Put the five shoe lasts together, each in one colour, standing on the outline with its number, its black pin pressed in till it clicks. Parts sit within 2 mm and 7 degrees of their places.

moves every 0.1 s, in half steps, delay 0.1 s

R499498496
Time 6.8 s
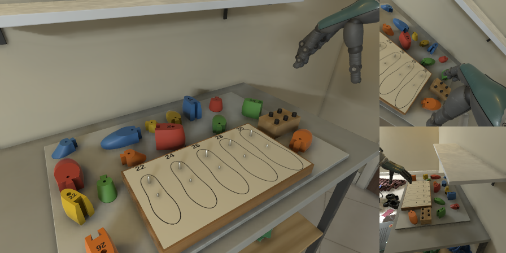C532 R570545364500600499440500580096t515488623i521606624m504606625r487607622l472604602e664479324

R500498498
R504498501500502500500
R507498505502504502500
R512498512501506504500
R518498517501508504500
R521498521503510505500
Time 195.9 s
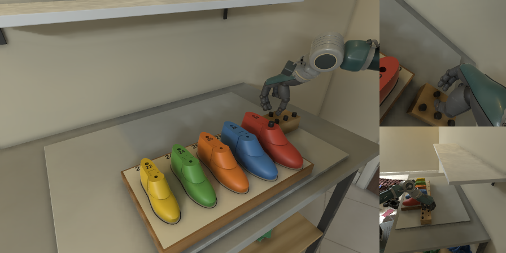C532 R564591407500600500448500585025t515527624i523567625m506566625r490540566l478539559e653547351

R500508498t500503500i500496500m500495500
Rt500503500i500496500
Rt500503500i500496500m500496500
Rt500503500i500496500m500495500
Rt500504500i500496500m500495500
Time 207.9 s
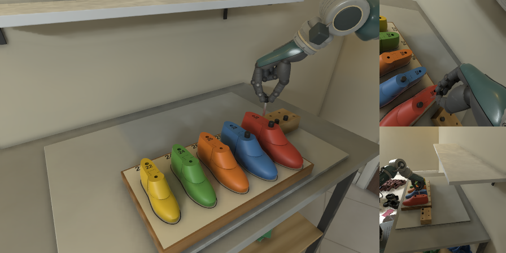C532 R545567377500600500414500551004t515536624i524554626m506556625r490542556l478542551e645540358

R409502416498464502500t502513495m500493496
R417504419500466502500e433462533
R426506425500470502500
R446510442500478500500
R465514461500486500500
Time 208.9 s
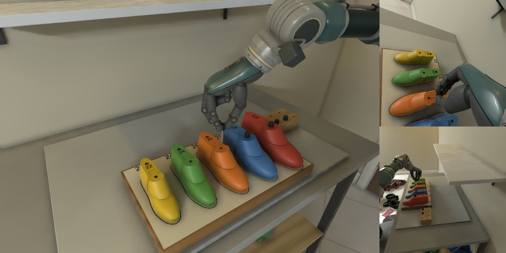C532 R518569352500600500401500514004t514535624i524553626m506556625r490543556l478542551e621528371

R501500496501500506500
R503502494505500511500
R505504495
R503508496
R498510498
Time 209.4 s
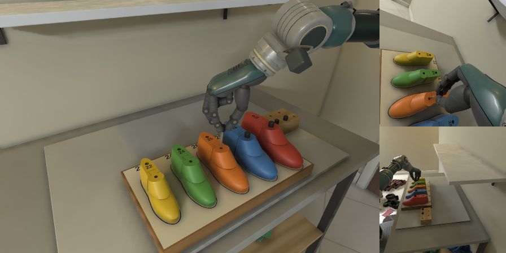C532 R518570351495600502401495514004t514535624i524553626m506556625r490543556l478542551e623529370

R498510498
R498512498
R500516498
R501516496t502511496m499494497
Rt502513496i498494498m499493497
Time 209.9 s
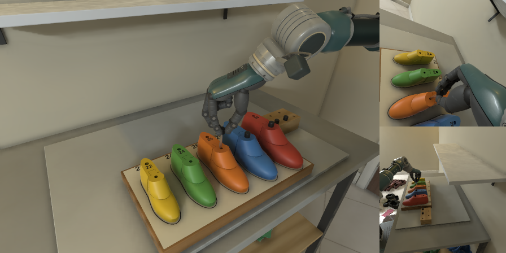C532 R518572351495600502401494514004t514535624i524553626m506556625r490543556l478542551e623530370

R500512498t502515495i498494498
hold
R500510498
R500500498
R501490496
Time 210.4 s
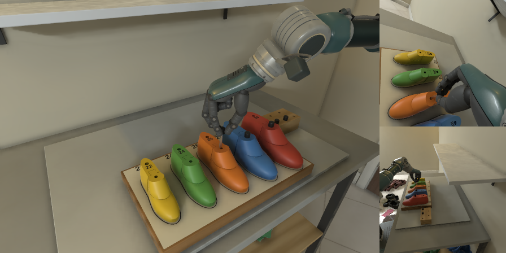C532 R518572351495600502401495514003t514536624i524552626m505556624r490543556l478542551e623530370

R501482496
R501476496t502509497i499495498m500494497
hold
R500498498
Rm500495498
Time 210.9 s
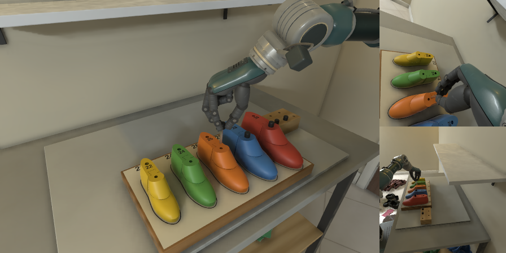C532 R518569351495600502401495514004t515536624i524553626m505556625r490543556l478542551e623529370

hold
hold
R501500496498500498500
R501502494495500495500
R499506496
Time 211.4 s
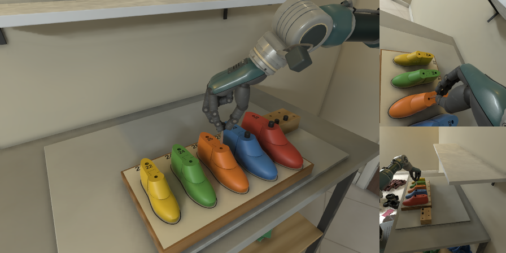C532 R518569351496600501401496514004t515536624i524553626m505556625r490543556l478542551e623529370

R498510498
R500510498
R501510496t500509497
R501512496
R499514496
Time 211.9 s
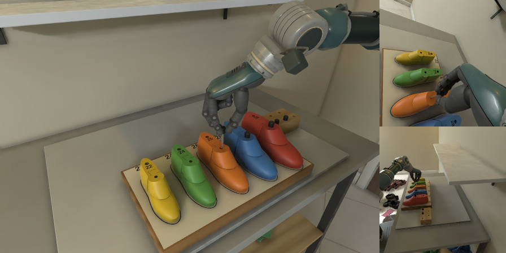C532 R518572351498600499401498515004t515536624i524553626m505556625r490543556l478542551e622530370

R501512496t501510497
Rt501512496i498495498m500494497e505496497
Rt501513496i498494498m500493497
R500510498t501514495
R500508498i498493497
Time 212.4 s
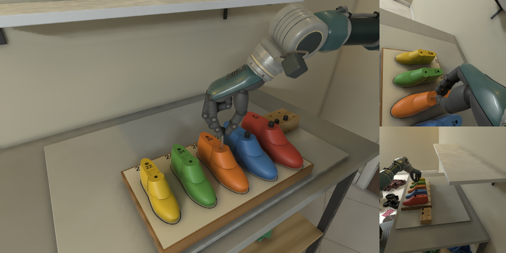C532 R518572351497600499401497515003t514536624i524553626m505556624r490543556l478542551e623529370

R501500496
R501490496
R501480496
R501476496t500508498i499495499m500494498
hold
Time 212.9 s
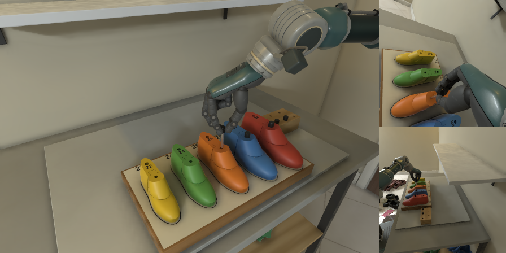C532 R518570351498600499401498515003t514536623i524553625m505556625r490543556l478542551e622529370

R500498498i499495498
Rt501510497
hold
hold
R499502496506502503500
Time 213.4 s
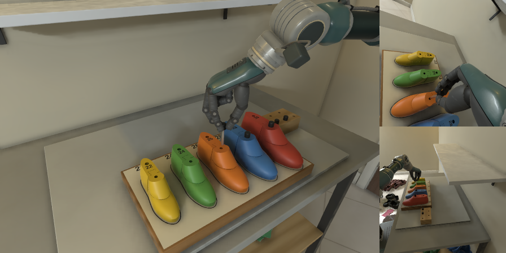C532 R518569351498600499401498514004t514535624i524552625m505556625r490543556l478542551e623528370

R499504496510502503500
R501508494508500503500
R501510496
R500510498
R500510498
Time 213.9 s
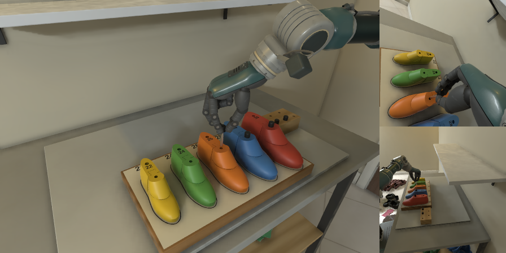C532 R518571351496600504401495515004t514535624i524552625m505556625r490543556l478542551e623529370

R499512496
R499514496
R501510496
R500504498
hold
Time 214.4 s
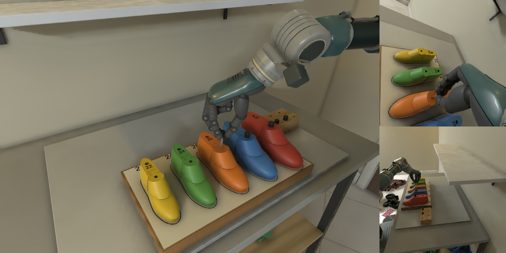C532 R518574350496600504401495515004t514535624i524552625m505556625r490543556l478542551e623530370

hold
R498504498t500507498i499497499m500496498
R500506498t500502499i500499499m500499499
R501500496t500499500i500501500m500501500
R501490496t500499500i500501500m500501500
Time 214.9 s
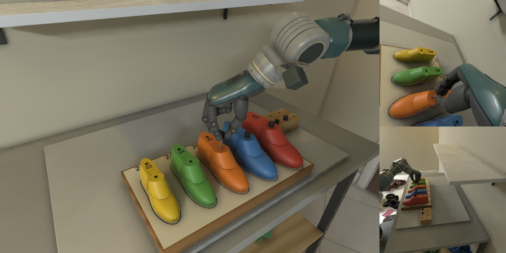C532 R518575351495600504401495515005t514535624i524553625m505557625r490543556l478542551e623530370

R496478497t500498500i500502500m500502500
R492472499500500498500t500498500i500503500m500502500
R486476502499500496500t500495500i500507500m500506500r500499501l500499501
R479486503497500495500t501493500i499512500m500507500r500497503l500500503
R477498503495500495500t501496500i499509500m501506500r500498506l500499504
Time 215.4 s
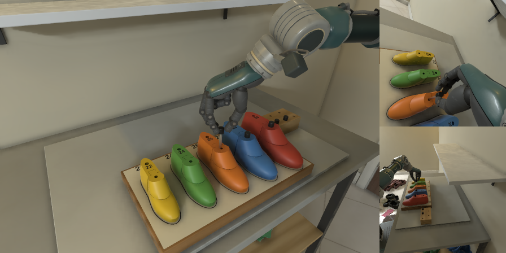C532 R516570351497600503401496515012t514531624i525557625m505560625r490542556l478542551e621528371

R481506503497500495500l501498506
R490514501498500498500r500500503
R498520498r500500502l500500502
R501526496r500500502l500500502
R501528496r500500502e502506500
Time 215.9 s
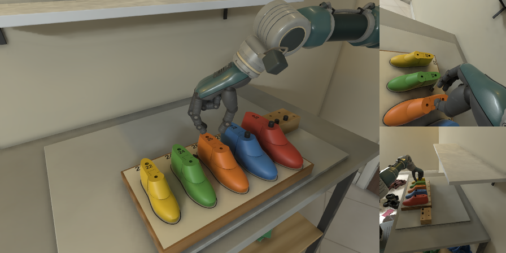C532 R513572352500600500401500515024t515527624i524566625m506566625r490540562l478540558e616528372

R498526498r500500502
R500524498r500500502l501499501
R500526498
R500526498
R500526498
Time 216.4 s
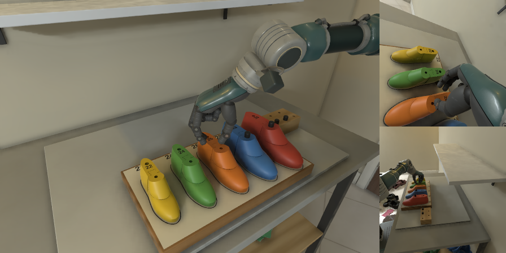C532 R513580352500600500401500515024t515527624i524566625m506566625r490540566l479539560e616530373

R501526496
R501520496
hold
Rt502499501
hold
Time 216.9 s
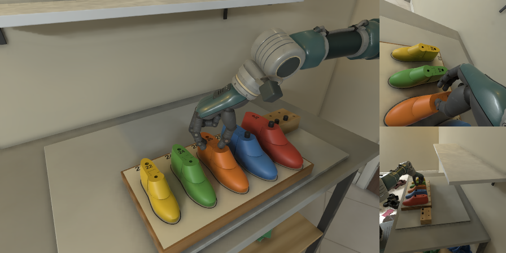C532 R513582352500600500401500515023t514528623i524566625m506566625r490540566l479539560e616531373

R500516500t502500501i500497500m500498500
R500506500t501502501i500496500m500495500
R500492498m500496500
R498472498t501503500
R501454496t501504499i500497499m500498499l500500499
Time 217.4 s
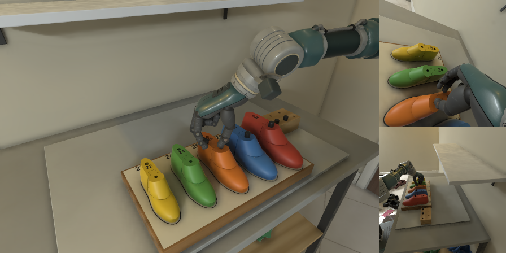C532 R513581352500600500401500515018t515529624i524562625m506562625r490540566l479539560e616531373

R501464494t501509498i499495499m500496499r500501498l500500498
Rt500500501i500499500m500500501r500500501l500500499
Rt500504499i500499499m500498499r500500499
Rt499497501i501503501m500502501r500500501l500500501
hold
Rt500497501m500502501
R500496498t500494500i500505500m500505500e503492496
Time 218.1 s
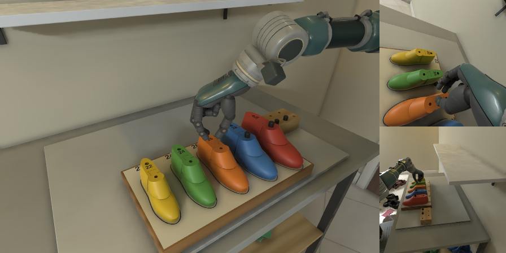C532 R513576352500600500401500515013t515533624i524561625m506561625r490540566l479539559e616529373

R500490498
R501488496t500496500
hold
hold
R498500498
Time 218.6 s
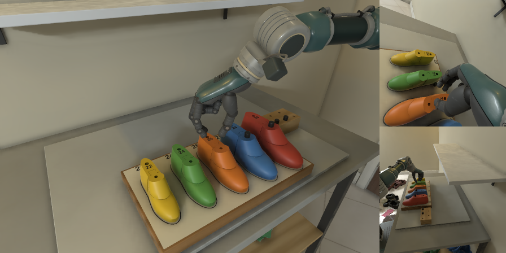C532 R513574352500600500401500515024t515527624i524566625m506566625r490540566l479539559e616527372

hold
R500512498
R500536498500500498500
R500544498
R498534498
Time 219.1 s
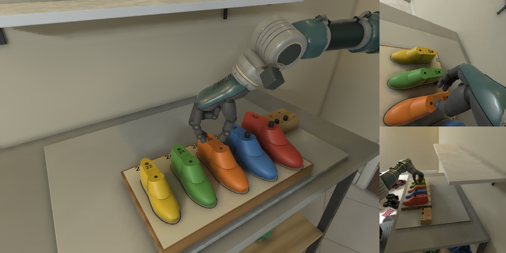C532 R513579352501600500401501515024t515527624i524566625m506566625r490540566l479539559e616529373

R500524498
R501520496
R501520496
hold
hold
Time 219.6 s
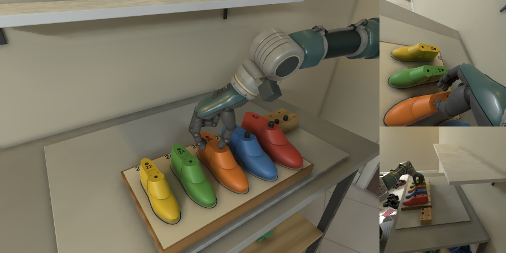C532 R513582352500600500401500515024t514528624i524566625m506566625r490540566l479539559e615531373

R500506500t502498501i500497500m500497500
R500492500t502501500i500498499m500498499
R500472498t502506499i499497499m500497499r500500498l500500499
R501454496t501508498i499497499m500497499r500500497l501500498
R501464494t500507498i500497499m500497499r500500497l501500497
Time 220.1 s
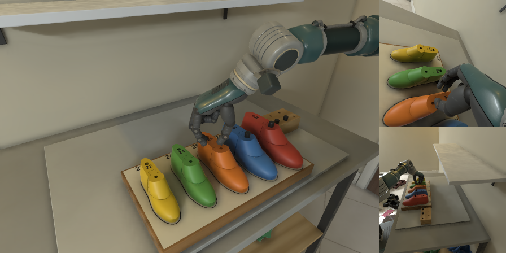C532 R513579352501600500401501515017t516531623i523563625m506563624r490540565l478539559e615530373

Rt499500501i501499501m500499501r500500502l500500501
Rt500499501i500501501m500500501r500500502
Rt500496502r500500502
Rt500497501i500501500m500501500r500500501
R500494498t500497500i500502500m500502500
R500488498t500497500i500503500m500503500
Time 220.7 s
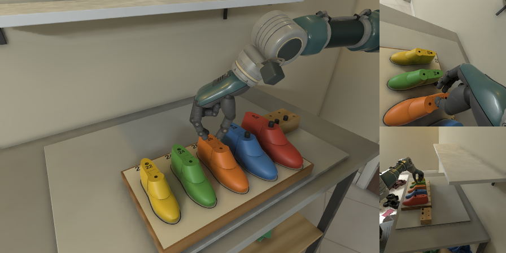C532 R513576352501600500401501515016t515531624i523562625m506562625r490540566l478539559e616529373

Rt500497500i500503500m500504500
R499496496
hold
hold
R501522496e506506501
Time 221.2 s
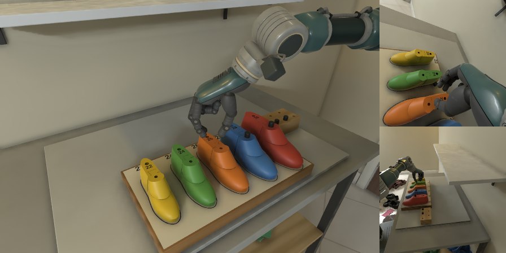C532 R513574352501600500401501515023t515528624i523566625m506566625r490540566l478539559e616528373

R503542496e506512501
R502540498e506512501
R500528498
R499522496
R499520496
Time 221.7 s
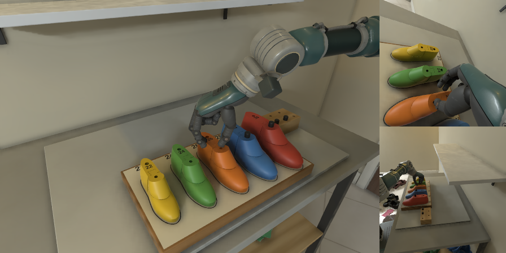C532 R513582352501600500401501515023t515528624i524566625m506566625r490540566l478539559e616530373

hold
R500518500
R500518500t502499501
hold
R500516498t501498501i500498500m500498500
R500506498t501500500i500499500m500499500
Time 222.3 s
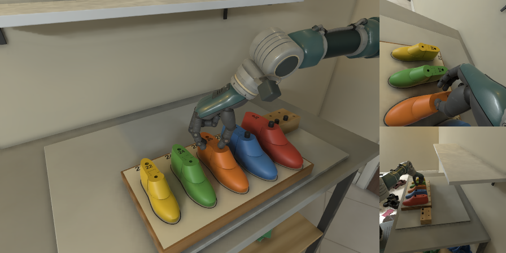C532 R513582352501600500401501515024t514528624i524566625m506566625r490540566l478539559e615530373

R500492498t501506499i500498499m500497499r500500499l501500499
R500470498r500500497l501501498
R501454496t501506499i500498500m500498499l501500497
R503466494500500502500t501505499i500498500m500498499r500500497
R501486496t500499501i500499501m500499501r500500503l500500502
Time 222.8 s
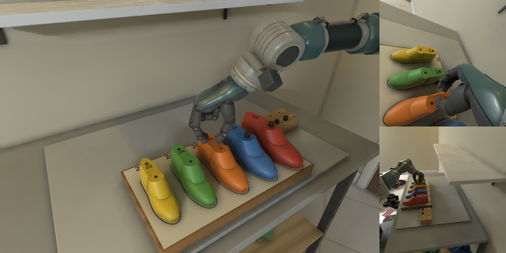C532 R513577352501600500401501515015t515533623i523563624m506563624r490540564l479539557e616529373

Rt500499501i500501500m500500501r500500503
Rt500505499i500497499m500497499r500501500l500501500
Rt500494501i500504501m500504501r500500501l500500501
R500494498i500504501
R500490498
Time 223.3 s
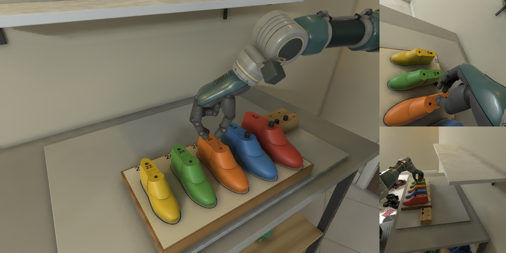C532 R513576352500600500401500515012t515535623i524562625m506562624r490541565l479540558e616529372

R500490498
R499496496
hold
hold
R511492506500504500500t500498500i500502500m500502500
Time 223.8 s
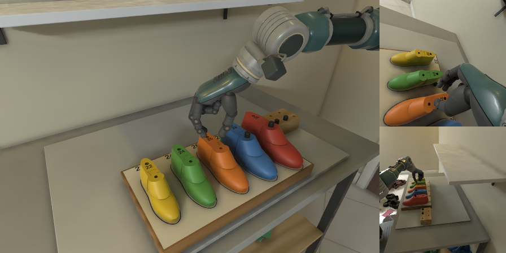C532 R513574352500600500401500515024t515528624i523566626m506566626r490540566l479539560e616528372

R526484518500510500500t500496500i500504500m500504500
R547488535500518500500i500504500
R566498550500526500500e577520473
R582504562500534500500
R589506569502538500500
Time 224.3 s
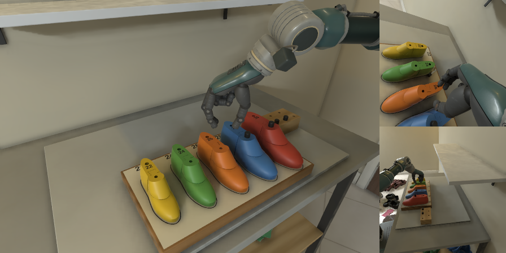C532 R522572360500600499404500527031t515524624i524570626m507570626r490540566l479539560e627531369

R591510572502538500500
R591512572500538498500
R591514572500538498500
R591520572500536498500
R589526569502536498500
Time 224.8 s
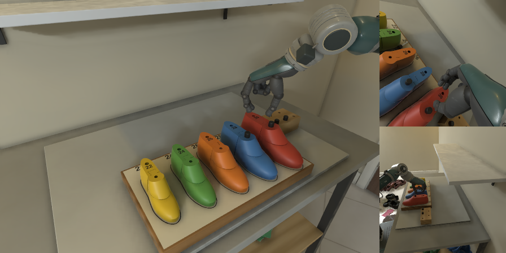C532 R547575379499600500420500559032t515524624i524570626m507570626r490540566l479539560e648543356

R587530567502536500500
R582532562500534500500
R573534557500530498500e525526465
R553534540502522498500
R531530523502514498500
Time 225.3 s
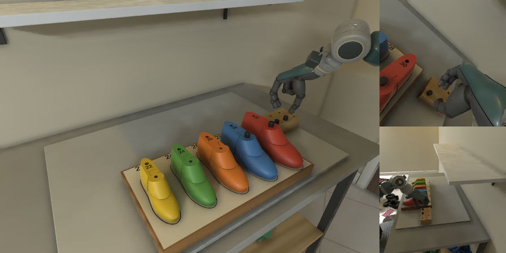C532 R570584397500600500442500582032t515524624i524570626m507570626r490540566l479539560e658551344

R515518508
hold
hold
R498498498
hold
hold
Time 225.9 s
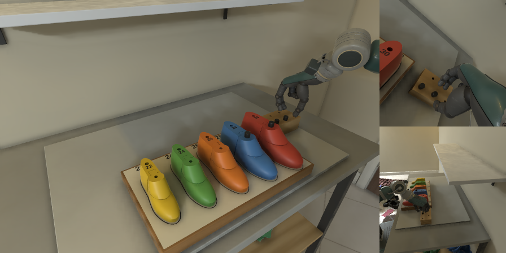C532 R574588401500600501447500585032t515524624i524570626m507570626r490540566l479539560e660552342

R498498498
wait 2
R498508498500500502500t500504500i500497500m500496500
R496518497t500506500i500494500m500494500
R498522498t500506500m500494500
R499520496t500505500i500494500m500494500
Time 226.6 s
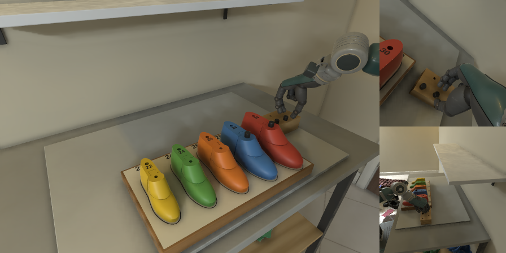C532 R573590401500600500447500585023t515528624i524566626m507566626r490540566l479539560e660552342

R499514496t500504500i500494500m500494500
R500506498500502500500t500504500i500494500m500494500
R500502498t500504500i500494500m500494500
Rt500505500i500494500m500494500
Rt500503500i500494500m500494500
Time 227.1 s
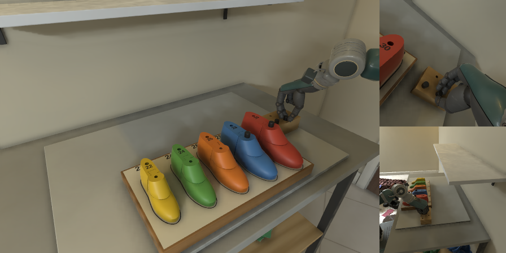C532 R573593401499600500448500585008t515534625i524558626m507557626r490540566l479539560e660552342

Rt500504499i500497499m500498499
Rt501510497i499495498m499496497r500500498l500500498
Rt502516494i498493497m499494496r500500497
Rt502517494i498493497m499493496l501500497
Rt501517494i498490496m500492496r500500497
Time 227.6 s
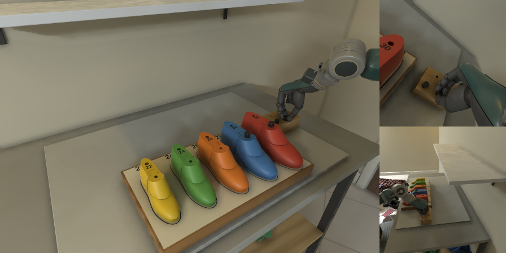C532 R573593401500600500448500585004t515536624i524556626m506554625r490540564l479539558e660552342

R498496498t501516495m500492497r500500497l501501497
R498488498r500500497
R500478498i497490496r500500497l500500498
R500468498t501511496i497492497m499495497r500500497l500500498
R498458498l500500498
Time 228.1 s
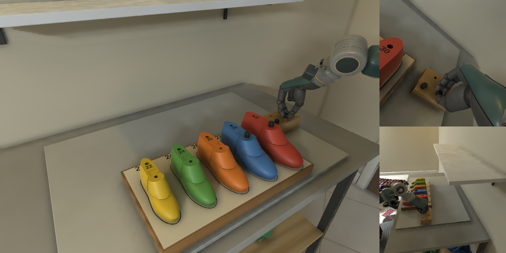C532 R574590401500600500448500585004t515536624i525556626m506554626r491540560l479540554e660552342

R499450496r499501498l500501498
R491448491500496500500m500496498
R480450483500492500500
R458452468500486500500t501512496r500501499l500501499
R435454448500478500500
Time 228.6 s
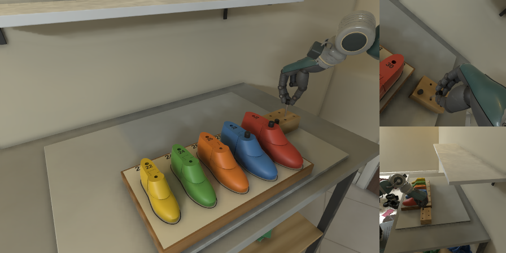C532 R571578399499600500445500583004t515536624i524556626m506553625r490541557l479541552e658550345

R418456436500474500500t501513496i498491497r500501499
R411458431500472500500r500502499
R407466430500470500500m500495498
R405480428500468500500e447460543
R406492426500468500500t501514495i497490496e444454540
